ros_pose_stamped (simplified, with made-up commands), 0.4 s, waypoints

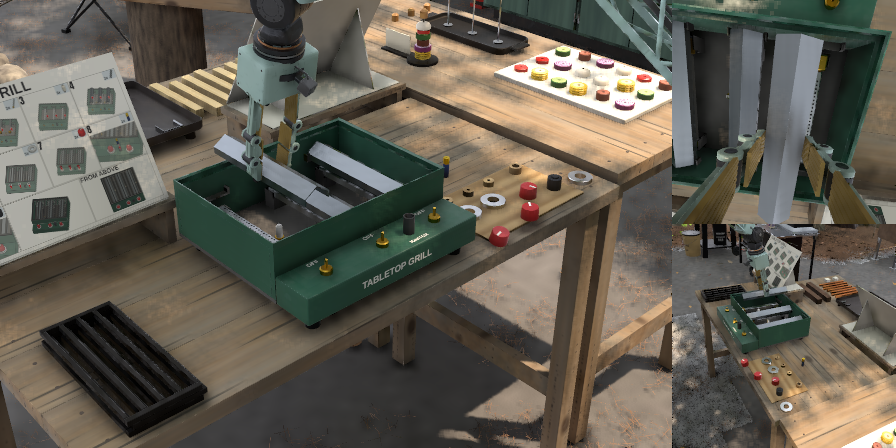R 929 283 209, 21 -2 -98, 1 100 -1, 55. Base. Camera -402 1243 1043, 66 -55 -51, -65 -76 -2
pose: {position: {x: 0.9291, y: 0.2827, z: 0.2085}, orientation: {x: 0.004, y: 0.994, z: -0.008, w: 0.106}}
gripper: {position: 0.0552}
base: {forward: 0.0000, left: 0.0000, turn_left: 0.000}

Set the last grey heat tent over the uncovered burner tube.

pose: {position: {x: 0.9158, y: 0.3303, z: 0.1899}, orientation: {x: 0.001, y: 0.994, z: -0.002, w: 0.106}}
gripper: {position: 0.0456}
base: {forward: 0.0000, left: 0.0001, turn_left: 0.000}
